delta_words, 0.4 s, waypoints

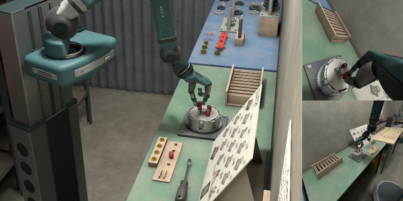R 164 920 1567, 1 100 -9, 99 0 15, 5, tips 15 32 125, 16 60 126, 6 45 64. Base. Camera 1041, -1 50 86, 100 2 0

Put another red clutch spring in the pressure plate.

R down 2 away 1 tipaway 0 close 5t501504499i501496499m500499503 B500500500
